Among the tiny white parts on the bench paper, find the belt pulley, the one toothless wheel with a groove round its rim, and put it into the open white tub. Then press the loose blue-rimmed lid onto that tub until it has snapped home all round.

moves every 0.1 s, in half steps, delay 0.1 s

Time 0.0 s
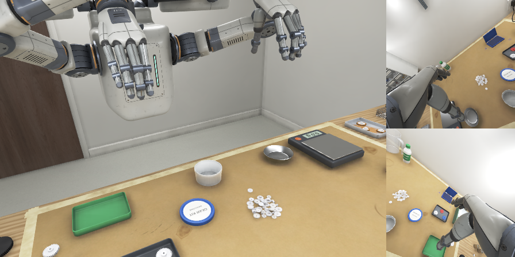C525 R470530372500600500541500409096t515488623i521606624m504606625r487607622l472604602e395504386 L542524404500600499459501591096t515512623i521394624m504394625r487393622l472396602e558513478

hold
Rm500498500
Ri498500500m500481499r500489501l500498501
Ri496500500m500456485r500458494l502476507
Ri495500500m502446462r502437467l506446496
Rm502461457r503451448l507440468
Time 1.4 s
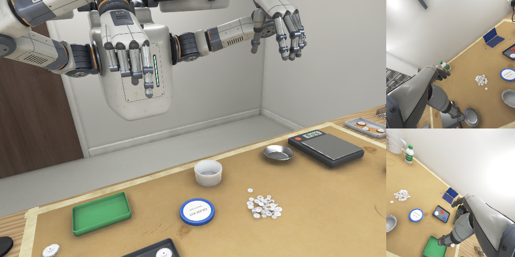C525 R471532372500600500544500410056t515498624i515595625m506544574r490540566l479539560e396505386 L542524404500600499459501591096t515512623i521394624m504394625r487393622l472396602e558513478

R548548511500470500500t501512484i501487484
R551554512500466500500t501510485i501490489
R554556511500466500500t500511490i501490496
R556556512501464498500t501511496
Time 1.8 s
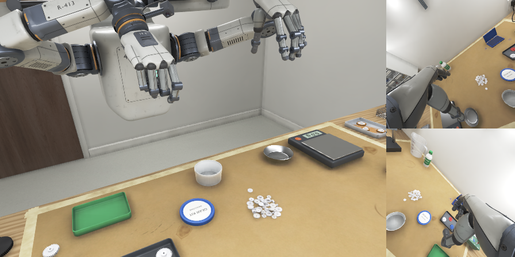C525 R483544375499600500566501425029t517515608i516575608m506544574r490540566l478539560e402512382 L542524404500600499459501591096t515512623i521394624m504394625r487393622l472396602e558513478

R556556512501464498500t501507499i501495500
R554556511498464499500t500502500i500496500
R556556512498464499500i500497500e531528494
R556554512501464498500
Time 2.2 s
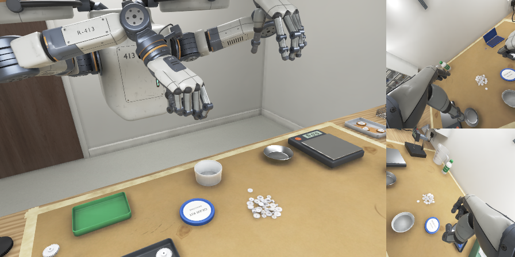C525 R494554377499600500582501443017t517524606i517568608m506544574r490540566l478539560e408518380 L542524404500600499459501591096t515512623i521394624m504394625r487393622l472396602e558513478

R554556511501464498500t500503500
R554556511500466500500t500501499i500498499
R554556511500464500500t501505499i501494498m500500498r500500498l501500498
R556556512499464497500t500501500i500498500m501500500r500500499l501500500
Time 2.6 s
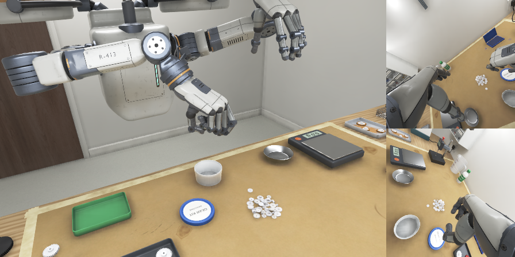C525 R508568380499600500595501470015t517525606i517566607m506544574r490540566l478539559e419527380 L542524404500600499459501591096t515512623i521394624m504394625r487393622l472396602e558513478

R554556511499464497500t501505499i501496499m500500498r500500498l500500499
R551556512500464500500t500500501i499503501m500500501r500500501l500500501
R550558512500464500500
R546562510498466499500
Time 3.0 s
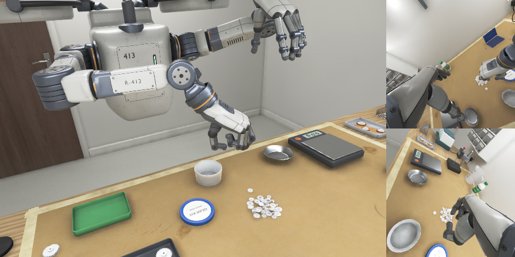C525 R519581383499600501600501498011t517528606i518564607m506543573r490540565l479539559e430536383 L542524404500600499459501591096t515512623i521394624m504394625r487393622l472396602e558513478

R538568508498466499500i500501500
R530572507498468499500
R521568503498478499500
R513558501498490499500
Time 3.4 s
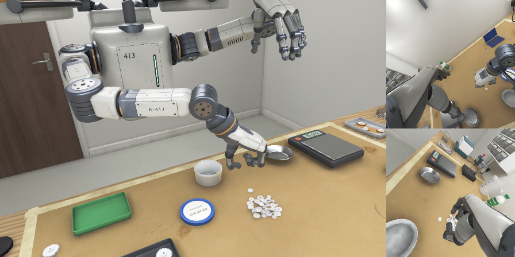C525 R527594384499600500598501520013t517527607i517566608m506543574r490540566l479539559e439544388 L542524404500600499459501591096t515512623i521394624m504394625r487393622l472396602e558513478

R506546501
R500532500
R498518499
hold
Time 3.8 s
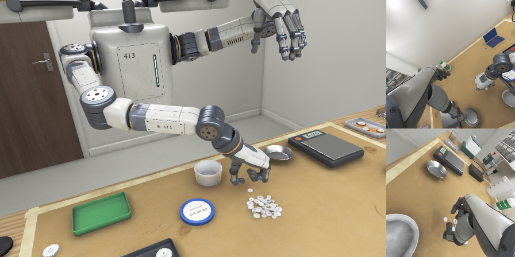C525 R529605384500600500597500524013t517527607i517566608m506543574r490540566l479539559e442550392 L542524404500600499459501591096t515512623i521394624m504394625r487393622l472396602e558513478

hold
hold
hold
R502504501
R505520502
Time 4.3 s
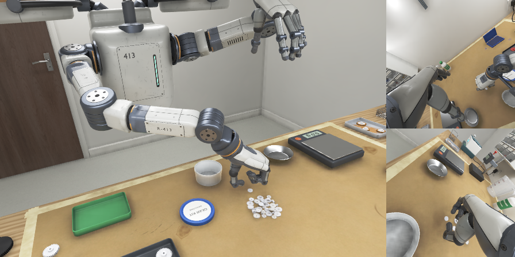C525 R529605384500600500597500524013t517527607i517566608m506543574r490540566l479539559e442550392 L542524404500600499459501591096t515512623i521394624m504394625r487393622l472396602e558513478

R509532504503500499500
R507528503
R505518502
R502510501
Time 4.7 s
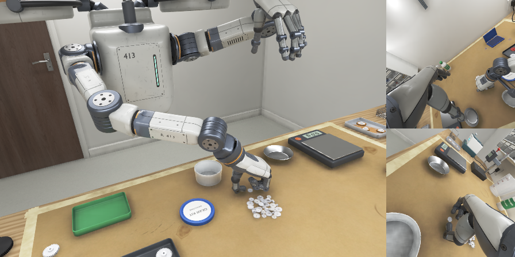C525 R530611385500600501597500524013t517527607i517566607m506543574r490540566l479539559e445553394 L542524404500600499459501591096t515512623i521394624m504394625r487393622l472396602e558513478

hold
R500504500
hold
Rt501500500
hold
Ri500501501
Ri499501501
Rt500505500i500496501
hold
Ri500495500
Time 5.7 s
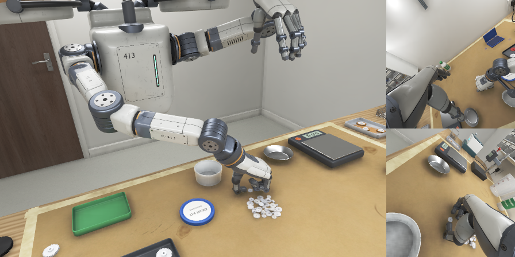C525 R531611385501600501597499524009t517529606i518564608m506543574r490540566l479539559e445553395 L542524404500600499459501591096t515512623i521394624m504394625r487393622l472396602e558513478

Rt500502500i500495500
hold
R498502499t500502500i500496500
Rt500502500i500496500
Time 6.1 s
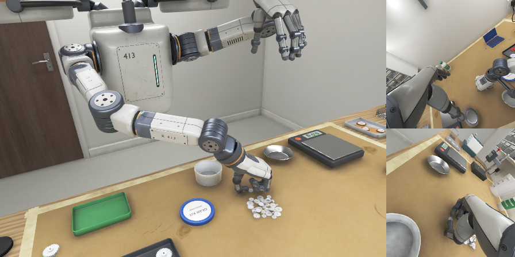C525 R531611385501600501597499524004t517533606i518560607m506543574r490540566l479539559e445553395 L542524404500600499459501591096t515512623i521394624m504394625r487393622l472396602e558513478

R498504499t500503500i500496500
Rt500503500i500496500
Rt500500499i500499499
R498504499t501502498i501497498m500500497r500500498l500500498
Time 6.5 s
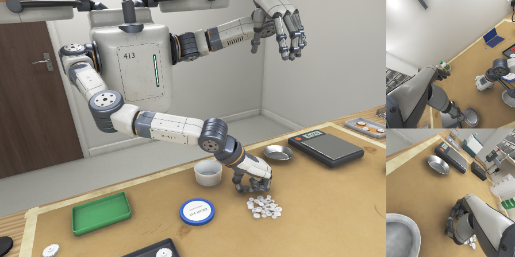C525 R531611385501600501597499524001t517535607i518557608m506543574r490540566l479539559e445553395 L542524404500600499459501591096t515512623i521394624m504394625r487393622l472396602e558513478

Rr500500497l501500497
Rt501503499i501496499m500500497r500500497
Rt500503499m500500497r500500497l501501497
Rm500500497r500500497
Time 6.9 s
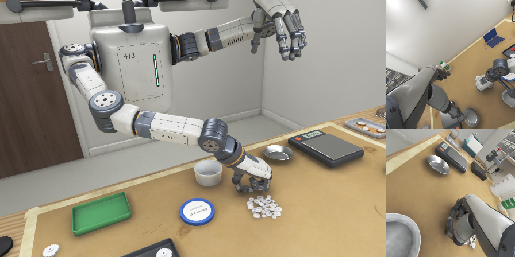C525 R530611385501600501597499524001t518534606i519557607m506544571r490540563l479539557e445553395 L542524404500600499459501591096t515512623i521394624m504394625r487393622l472396602e558513478

Rm500500497r500500497l500500498
Rt500504498m500500497r500501497l500500498
R500498500
R500492500m500501498l500501499
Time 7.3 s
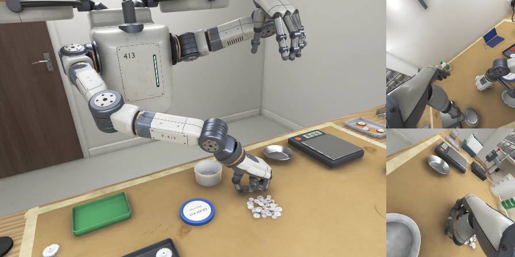C525 R530611385501600501597499524001t518534606i519556608m506544567r490540559l479540554e445553395 L542524404500600499459501591096t515512623i521394624m504394625r487393622l472396602e558513478

R500486500
R500482500m500501499r500501499l500501499
R500480500
R500474500
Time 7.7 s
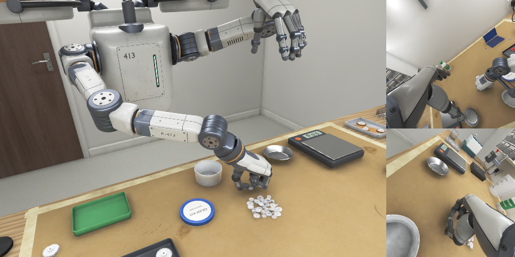C525 R530608385500600501597500524001t518534606i519556608m506545565r490541558l478541553e444551394 L542524404500600499459501591096t515512623i521394624m504394625r487393622l472396602e558513478

R497466501
R494450504e485468480
R485444509
R459458523
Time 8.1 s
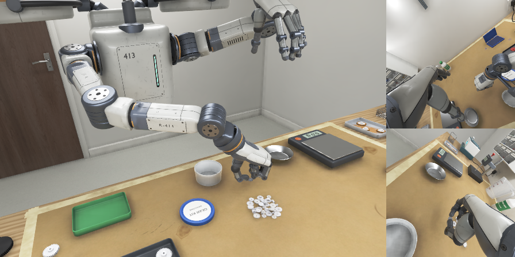C525 R530601385500600501597500524001t518534606i519556608m506545565r490542558l478541552e442547391 L542524404500600499459501591096t515512623i521394624m504394625r487393622l472396602e558513478

R435476537
R424492542499500502500
R424502542
R434506538
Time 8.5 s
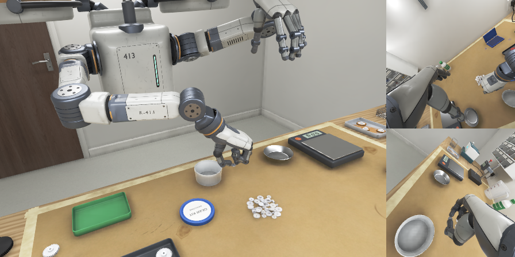C525 R517594392500600500597500524001t518534606i519556608m506545565r490542558l478541552e428544384 L542524404500600499459501591096t515512623i521394624m504394625r487393622l472396602e558513478

R446506533e448496489
R461504524
R474502514
R488502508
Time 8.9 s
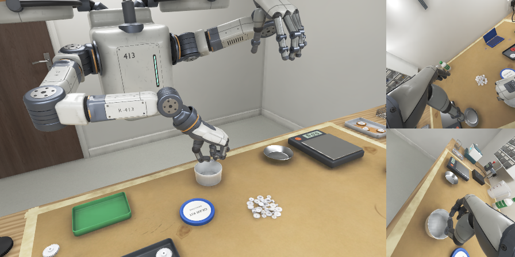C525 R505595399500600499597500524001t518534606i519556608m506545565r490542558l478541552e417544381 L542524404500600499459501591096t515512623i521394624m504394625r487393622l472396602e558513478

hold
hold
hold
hold
R503518499
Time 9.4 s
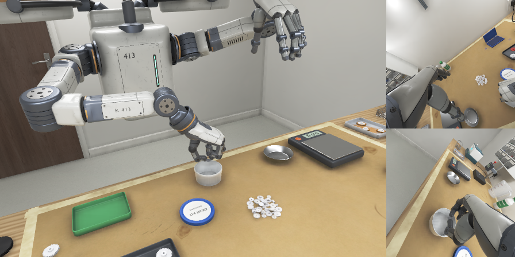C525 R504596400499600500597501524001t518534606i519556608m506545565r490542558l478541552e415544381 L542524404500600499459501591096t515512623i521394624m504394625r487393622l472396602e558513478

R503534499501498498500
R502532501
R500522500
R500510500t501503499i500496497r499501500
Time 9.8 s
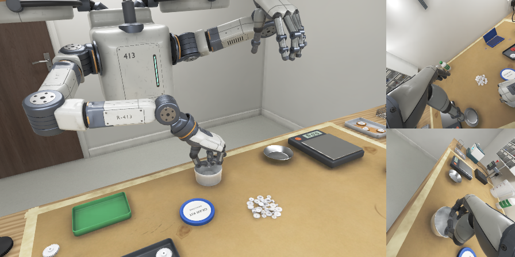C525 R504601400500600500597500525001t518534606i519556608m506545565r490542558l478541552e416547382 L542524404500600499459501591096t515512623i521394624m504394625r487393622l472396602e558513478

hold
hold
R500498500t500502499i500498499
R500496500t499501500i500500501r501500500
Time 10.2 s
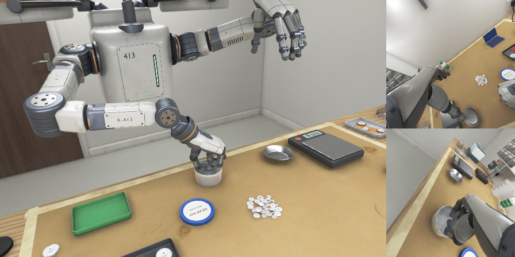C525 R504602400500600500597500525002t518534607i519556607m506545565r490542558l478541552e416548382 L542524404500600499459501591096t515512623i521394624m504394625r487393622l472396602e558513478

R500490500t500498500i500503501
R500482500t500495501i500505500
R500470500t500490500i499512500m500499502r500499502l500500502
R500460500t499491500i498511500m500499505r500498503l500500503
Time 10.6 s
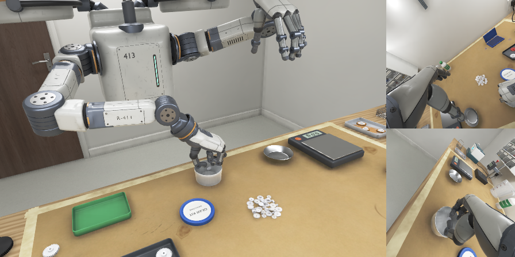C525 R504600400500600500597500525005t518532607i519559608m506545565r491542558l478541552e415547382 L542524404500600499459501591096t515512623i521394624m504394625r487393622l472396602e558513478

R500460500t499495500m500500506r500498504l500499503
R501468498t499499500i499503500m500500506r500498503l500500503
R500482500t500500499m500500504r500499503l501498503
Rr499500504l501499503
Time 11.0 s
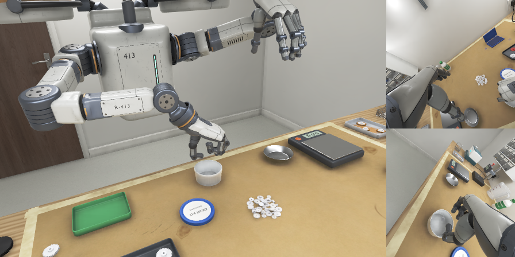C525 R504592400500600500597500525018t517524607i517570608m506544572r491539562l478541556e415543381 L542524404500600499459501591096t515512623i521394624m504394625r487393622l472396602e558513478

R500498500m500500501r500500502l500500502
Rm500500501r500501501l500500502
Rr500501501
hold
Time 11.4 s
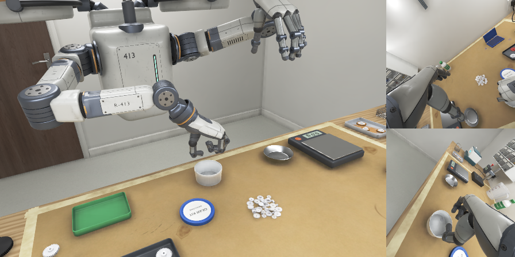C525 R504591400500600500597500525018t517524606i517570608m506544574r490540566l479539560e415543381 L542524404500600499459501591096t515512623i521394624m504394625r487393622l472396602e558513478

hold
R495502478t498489504i498512504
R487502452t498485512i498520516
R479500429500502500500t499478517i499528516
R476500417t500476512
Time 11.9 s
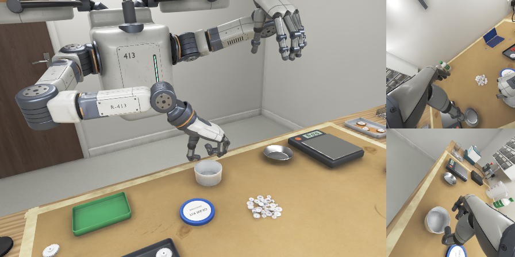C525 R503591395500600500597500525033t516515612i515582616m506544574r490540566l479539560e414543381 L542524404500600499459501591096t515512623i521394624m504394625r487393622l472396602e558513478

R473502404t501483505e481496498
R471506404t499492500i500503499
R474516416t499497499
R483528440t499499500
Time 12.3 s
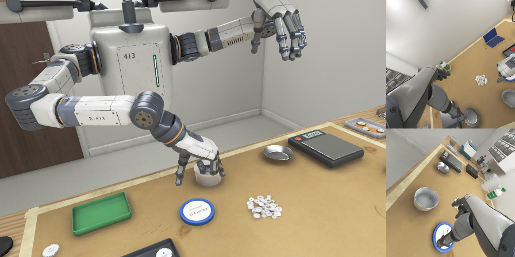C525 R497591375500600500597499524066t516491624i515601625m506544574r490540566l479539560e409543381 L542524404500600499459501591096t515512623i521394624m504394625r487393622l472396602e558513478

R492534465t500499500
R498530486
R499518497
hold
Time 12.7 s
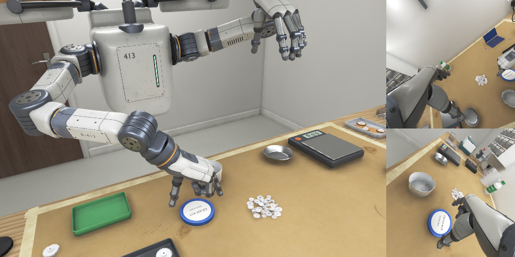C525 R495598366501600500597499524069t515490624i515603624m506544574r490540566l479539560e410547381 L542524404500600499459501591096t515512623i521394624m504394625r487393622l472396602e558513478

hold
hold
hold
R500506500
R499518502499502502500
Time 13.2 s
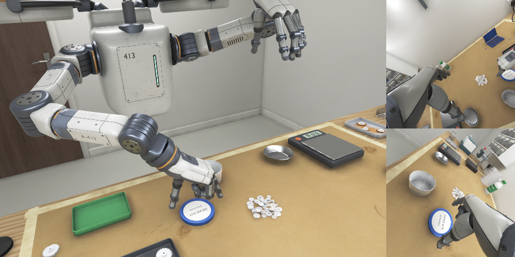C525 R494599366501600500597499524068t515490624i515603624m506544574r490540566l479539560e410547381 L542524404500600499459501591096t515512623i521394624m504394625r487393622l472396602e558513478

R499530502
R500532504
R500528504
R501520503
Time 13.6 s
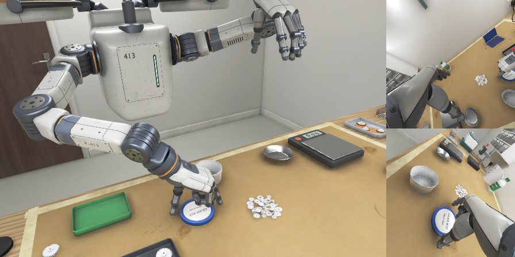C525 R494605367500600500597500523068t515490624i515603624m506544574r490540566l479539560e410550382 L542524404500600499459501591096t515512623i521394624m504394625r487393622l472396602e558513478

R500510500
R500504500
R500502500
R500502500
